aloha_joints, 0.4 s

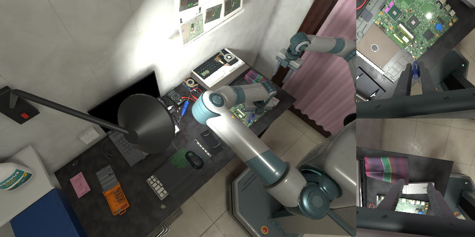R joints 67 61 -58 122 87 -106 -32, 497 -347 147, 0 0 -100, -100 1 0, 60. L joints 107 9 -111 119 97 -66 66, 433 -31 114, 0 0 -100, -63 -77 0, 19. Torso joints 626. Base. Camera 252 577 1131, 39 -27 -88, -65 -76 -5
[1.870, 0.158, -1.937, 2.083, 1.687, -1.155, 1.160, 0.15, 1.178, 1.065, -1.013, 2.125, 1.516, -1.847, -0.560, 0.47, 0.626, 0.000, 0.000, 0.000]

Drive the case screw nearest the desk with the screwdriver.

[1.834, 0.163, -1.909, 2.081, 1.667, -1.195, 0.133, 0.00, 1.179, 1.064, -1.012, 2.124, 1.518, -1.849, -0.561, 0.47, 0.625, 0.000, 0.000, 0.000]
